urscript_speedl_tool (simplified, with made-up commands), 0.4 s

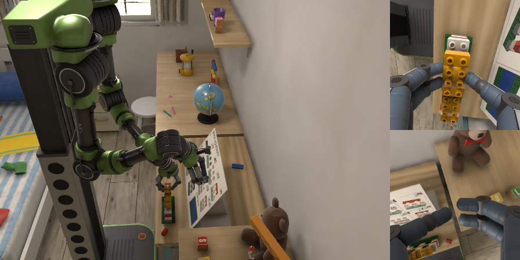R 57 893 885, 51 85 -13, -14 -7 -99, 6, tips 0 -12 129, 12 11 130, -12 11 131. L -101 1187 1114, -5 100 1, 99 5 9, 26, tips 0 21 145, 12 -21 146, -12 -21 146. Base. Camera 1305, 1 61 80, 100 -2 0

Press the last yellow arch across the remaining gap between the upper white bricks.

right: speedl(in_tool([0.000, 0.000, 0.000, 0.00, 0.00, 0.00]), a=5)
right: rq_move(242)
right: set_thumb([0.000, 0.000, 0.000])
right: set_index([0.000, 0.000, 0.000])
right: set_middle([0.000, 0.000, 0.000])
left: speedl(in_tool([0.000, 0.000, 0.017, 0.00, 0.00, 0.00]), a=5)
left: rq_move(234)
left: set_thumb([0.000, 0.000, 0.000])
left: set_index([0.000, 0.000, 0.000])
left: set_middle([0.000, 0.000, 0.000])
set_base([0.000, 0.000, 0.000])
